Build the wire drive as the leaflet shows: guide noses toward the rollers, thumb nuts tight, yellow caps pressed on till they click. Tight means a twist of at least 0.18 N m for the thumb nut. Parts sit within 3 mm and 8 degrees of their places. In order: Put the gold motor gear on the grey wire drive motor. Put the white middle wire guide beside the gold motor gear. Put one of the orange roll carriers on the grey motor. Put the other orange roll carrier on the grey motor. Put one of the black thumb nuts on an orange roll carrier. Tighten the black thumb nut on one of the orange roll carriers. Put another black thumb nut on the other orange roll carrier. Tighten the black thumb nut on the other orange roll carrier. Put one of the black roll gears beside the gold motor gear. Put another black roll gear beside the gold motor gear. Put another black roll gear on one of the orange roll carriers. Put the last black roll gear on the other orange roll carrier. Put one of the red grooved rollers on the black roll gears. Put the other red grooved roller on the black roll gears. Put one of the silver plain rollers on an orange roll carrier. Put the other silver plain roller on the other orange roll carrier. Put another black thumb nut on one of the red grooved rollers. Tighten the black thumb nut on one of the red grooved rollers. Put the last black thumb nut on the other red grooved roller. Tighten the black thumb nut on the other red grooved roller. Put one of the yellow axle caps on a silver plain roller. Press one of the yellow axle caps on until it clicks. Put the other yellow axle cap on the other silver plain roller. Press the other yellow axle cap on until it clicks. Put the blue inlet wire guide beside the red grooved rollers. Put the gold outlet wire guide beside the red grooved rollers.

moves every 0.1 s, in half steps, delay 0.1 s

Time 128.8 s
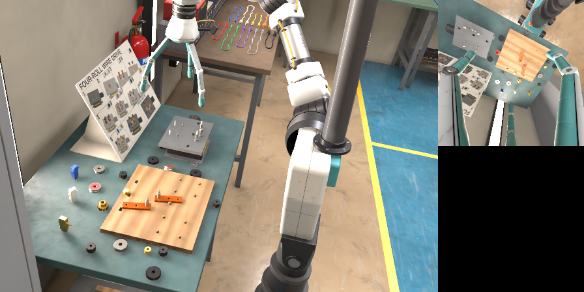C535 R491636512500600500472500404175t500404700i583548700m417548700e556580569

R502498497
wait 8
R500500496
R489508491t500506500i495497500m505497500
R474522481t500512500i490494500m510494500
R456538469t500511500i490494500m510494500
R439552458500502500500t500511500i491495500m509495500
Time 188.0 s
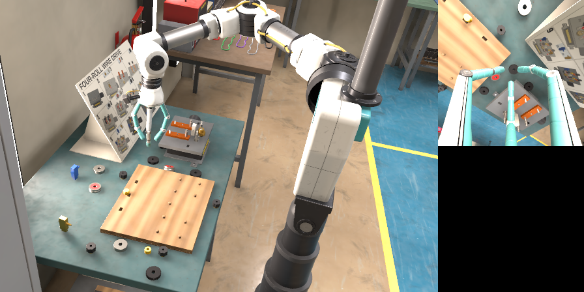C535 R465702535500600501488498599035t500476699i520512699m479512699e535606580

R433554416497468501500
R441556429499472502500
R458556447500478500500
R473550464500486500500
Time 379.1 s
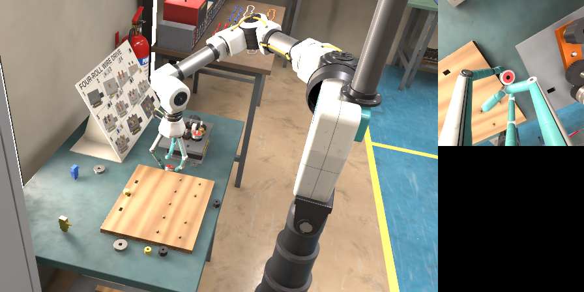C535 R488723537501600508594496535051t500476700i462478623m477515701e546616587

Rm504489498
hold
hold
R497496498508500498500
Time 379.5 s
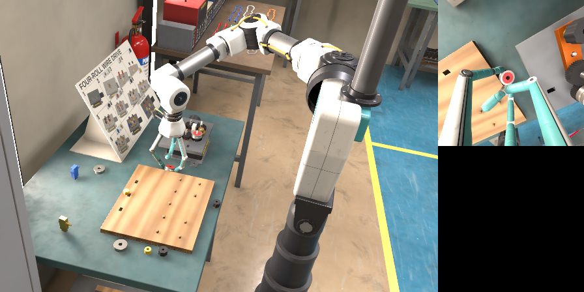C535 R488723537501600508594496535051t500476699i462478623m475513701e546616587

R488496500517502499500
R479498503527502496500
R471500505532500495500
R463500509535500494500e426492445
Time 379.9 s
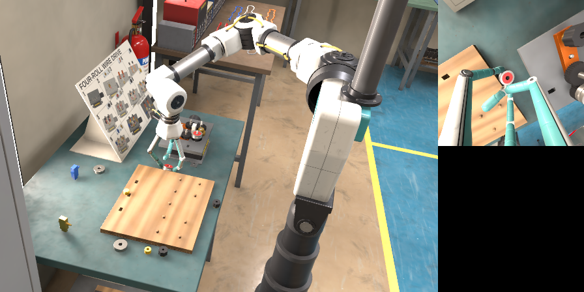C535 R486723538503598518594491534052t500476699i462478623m474512701e542616584

R456500512537500495500e425492439
R451500516534500496500
R452500519528500497500
R456502519518500498500t500499500m506500498
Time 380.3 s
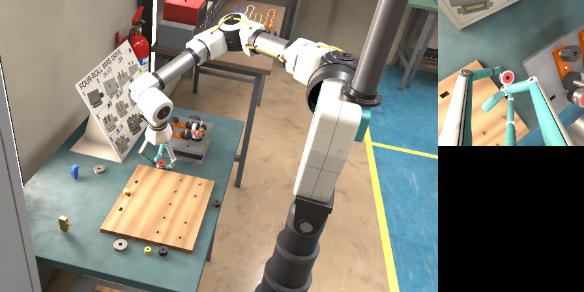C535 R479723542506593536593482531051t500476699i462478623m475513701e529615575

R464502519t500498500m507500498
R476500515504500500500t500498500m507500498
R484496511t500501500m506496498
Rt500502500m505493498
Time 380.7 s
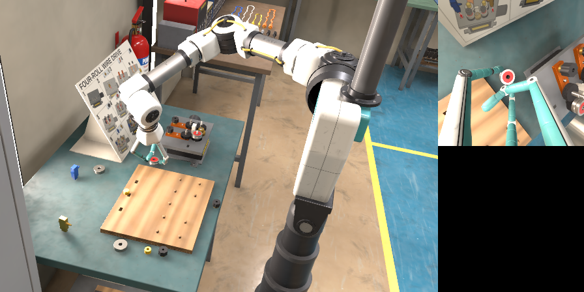C535 R473723545507591541593479530051t500473700i462478623m480516700e524615570

R494498501t500504500m502491498
R498498499t500506499m501490498
Rt500508498m501490498
Rt500510497
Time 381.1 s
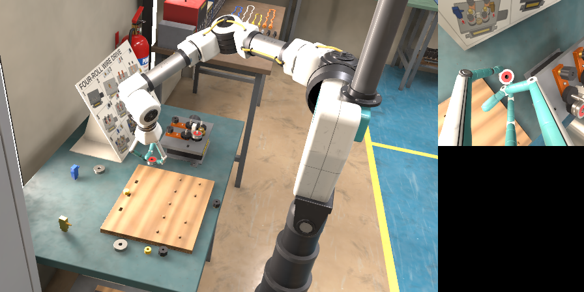C535 R472723546507591542593479530051t500474700i462478623m477512699e524615570

Rt500511497m506492498
Rt500495499m494499499
Rt500493500m493499499
Rt500492500m492499499
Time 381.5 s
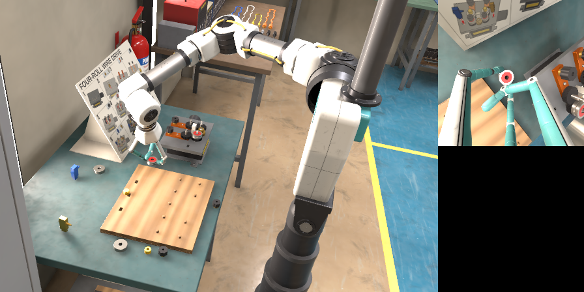C535 R472723546507591542593479530054t500472699i462478623m474512699e524615570

Rt500491501m491503501
Rm492506502
Rt500493502m495508502
Rm499508502
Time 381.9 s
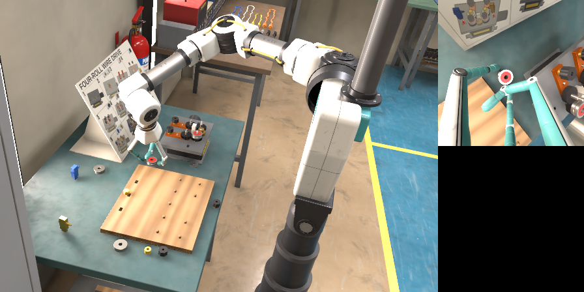C535 R472723546507591542593479530063t500464700i462478623m469515699e524615570

Rt500497502m501506502
Rt500499501m505500501
Rt500500501i500500499m504495499
Rt500501499m501495499
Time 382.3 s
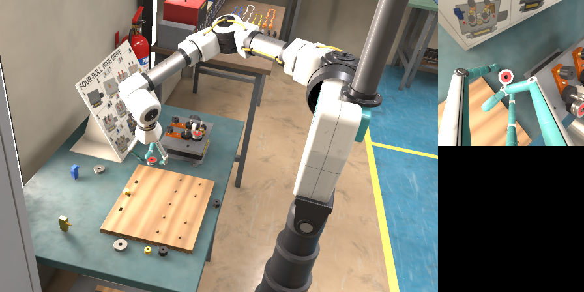C535 R471722546506591542593480530064t500464701i462478623m471520701e524615570

Rt500501498m499496499
Rt500499498
Rt500499499
Rt500502500i512508536m502499500
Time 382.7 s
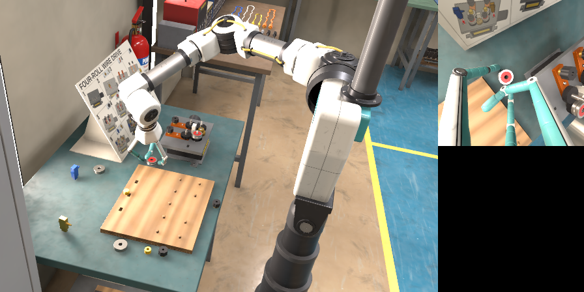C535 R472723546507591541593479530061t500465699i462478622m472515699e524615570

R501496498t500503501i563537578
R502490497t500504501
R500482493t500504501
R500474488t500503500
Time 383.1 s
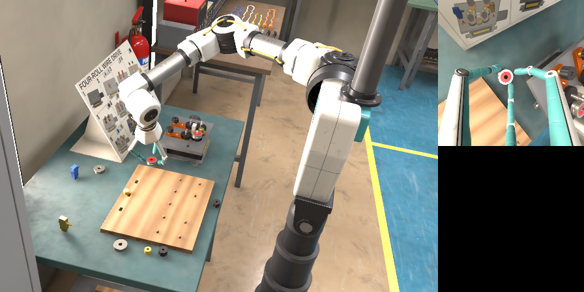C535 R472722546507591542593479530044t500468700i520512699m474515699e524615570

R499476490492500502500i503501500
R500484496482500502500
R502490501473500504500
R502494504471500505500
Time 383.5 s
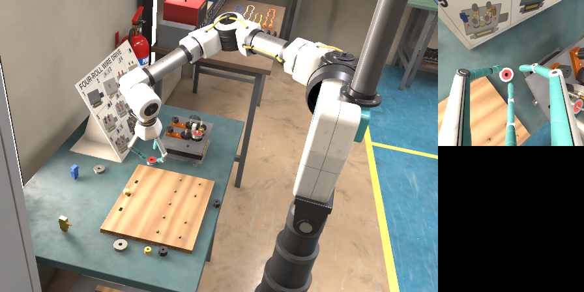C535 R471720545506593537593482531046t500471700i526514700m474515699e526613571

R502494504471500505500
R502494504471500505500
R501494503469500504500
R501496503468502505500
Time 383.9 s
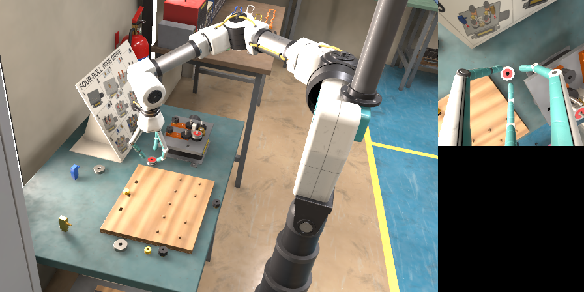C535 R471719545504598521594489533046t500471700i526514700m474515699e533614579

R501496503468502505500
R502496504472502506500
R502496501481500504500
R503496499489500502500
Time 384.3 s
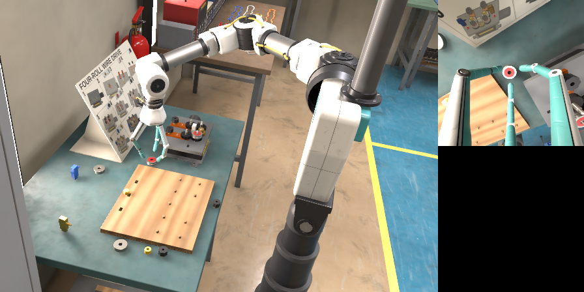C535 R471719544501600502594498534046t500471700i526514700m474515699e543617585

hold
hold
hold
hold
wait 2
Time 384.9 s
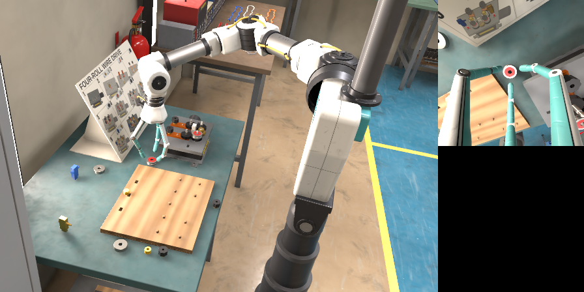C535 R471719544500600500594500534046t500471700i526514700m474515699e544617586

R500504493499500502500
R499512490
R499520490
R499524494
R500522496
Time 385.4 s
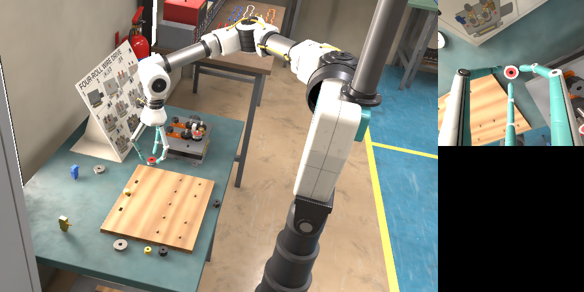C535 R471721543500600500594500534046t500471700i526514700m474515699e544618585

R501516498
R504508498
R501502498
hold
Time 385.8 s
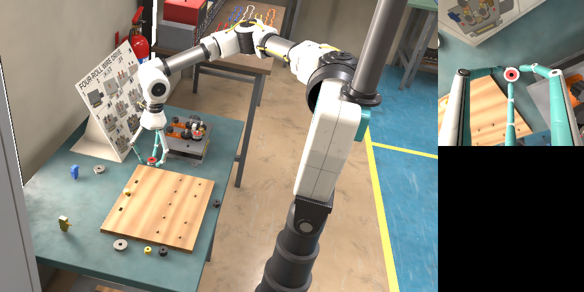C535 R471724543500600500594500534046t500471700i526514700m474515699e543620585

R501498498
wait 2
Rt500505500i495498500m504498500
hold
Rt500505500i495498500m504498500
Rt500505500i496497500m504498500
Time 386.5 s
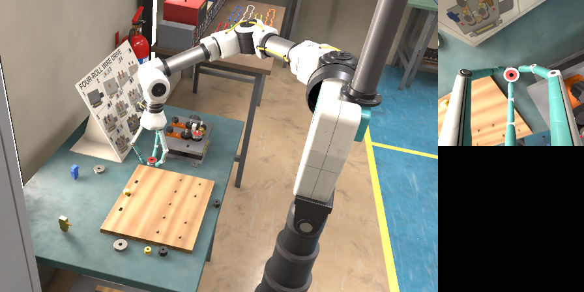C535 R471725543500600499594500534038t500476699i521513700m477513699e543620585

Rt500505500i496497500
Rt500500499i500499500m504498501
Rt500503499i495497498m503498499
Rt500509497i489493496m509495497
Rt500514496i483491494m514492494
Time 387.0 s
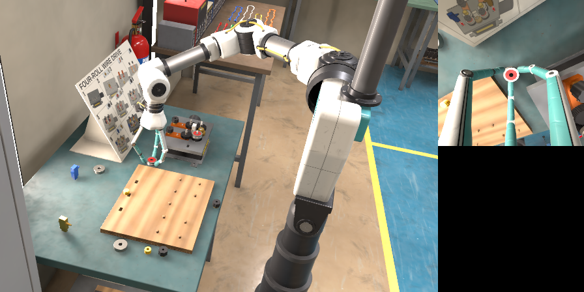C535 R471725543500600500594500534032t500478699i520511699m480511699e543620585

Rt500510497i487492496m511494496
hold
Rt500509498
hold
hold
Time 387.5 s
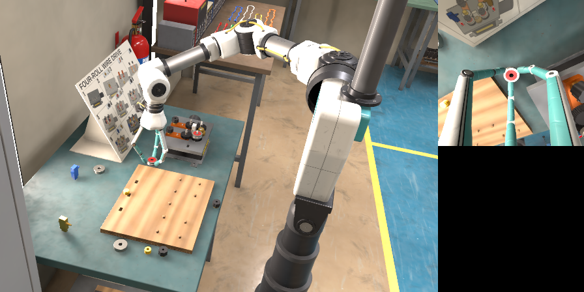C535 R471725543500600500594500534031t500479699i519512699m481511699e543620585

R502478497
R502456497500502500500e506476506
R504426500
R509406504500504500500
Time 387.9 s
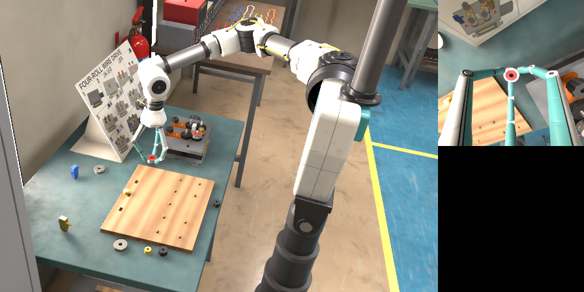C535 R471721543500600499594501533031t500479699i519512699m481511699e544619585

R515386510500506500500t500511497i486491495m513492495
R524376515501508498500t500512497i484489495m515491495
R534376525501508498500t500513496i482488493m517490494
R544380531501506498500
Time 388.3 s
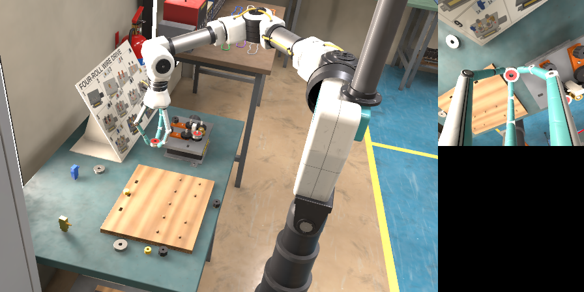C535 R473703545499600500595501530031t500479699i519511699m481511699e548611588

R557388541500506500500
R567400551501508498500i483489494
R580416561501508498500
R590434568501508498500e610480533
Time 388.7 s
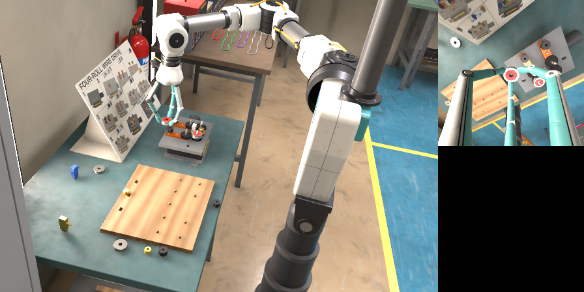C535 R482685553499600500597501526031t500479699i519511699m481511699e559605594

R595460574501506498500
R599484576501506498500
R595514574501506498500
R589540569501508498500
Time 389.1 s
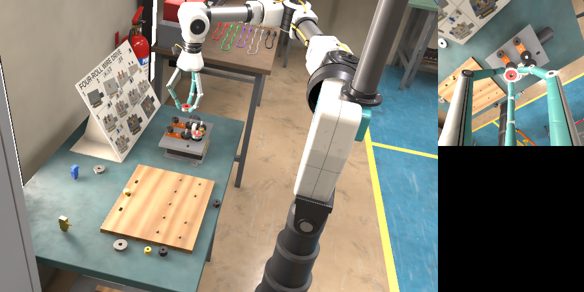C535 R500680567499600500598501522031t500479699i519511699m481511699e582604599

R572560554
R552568538501506498500
R532564521
R516554508
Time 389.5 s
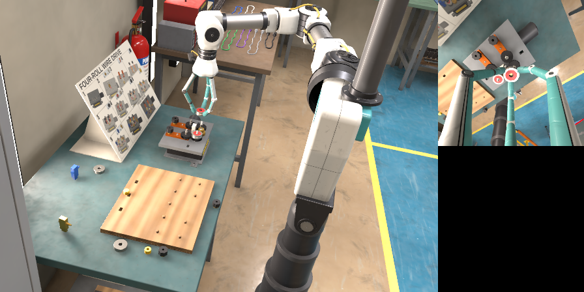C535 R510691575500600500598500519031t500479699i519511699m481511699e594608600

R508534503500502500500
hold
hold
hold
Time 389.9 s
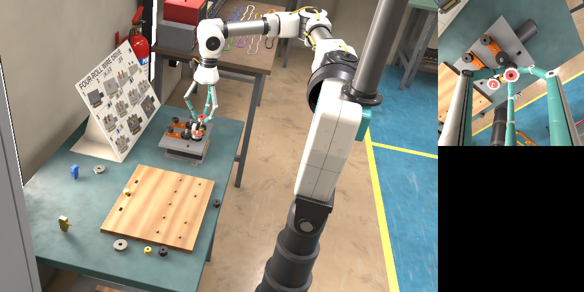C535 R510695575500600500598500518031t500479699i519511699m481511699e594609600

hold
hold
hold
R500496496
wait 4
R499500497499500502500
R499504497
R501508498
